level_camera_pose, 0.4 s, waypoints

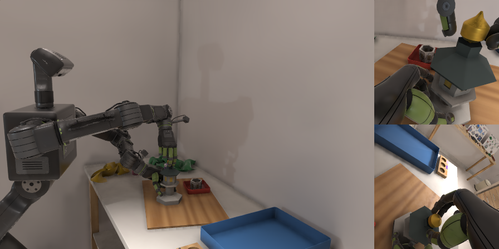R -62 385 1182, -3 100 2, 27 3 -96, 31, tips 15 24 124, 23 70 125, 6 70 125, -10 41 66, -22 39 59. L -73 528 1198, 47 74 -49, -72 1 -69, 43, tips 23 -6 125, 17 -86 126, 6 -44 72, -10 -41 64, -22 -39 58. Base. Camera 569, 1 18 98, 100 -3 0
R484596546497600502527503404031t500500500i500500500m500500500r500500500l500500500 L482632550547574451428501431043t500500500i500500500m500500500r500500500l500500500 B500500500

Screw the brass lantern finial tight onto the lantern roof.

R484596545497600502587504451032i500501500 L481635550546575452428500431043t492500500i498499500m500500499
